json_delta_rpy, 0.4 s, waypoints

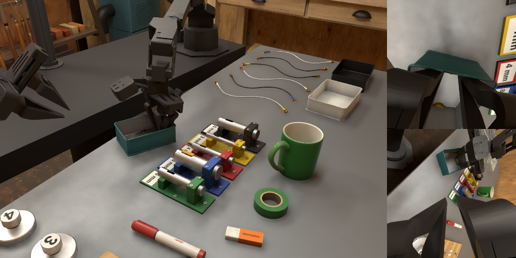R 347 -266 161, 27 66 -70, 25 66 71, 15. L 362 -42 16, 1 -11 -99, 95 -32 5, 21. Camera 885 -531 476, -55 64 -54, 76 65 1

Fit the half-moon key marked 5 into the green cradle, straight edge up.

{"right": {"position": {"x": 0.1, "y": 0.1, "z": 0.1}}, "left": {"position": {"x": -1.0, "y": 0.7, "z": 1.2}, "rotation": {"roll": 0.3, "pitch": 0.3, "yaw": 0.0}, "grip": 0.23}}
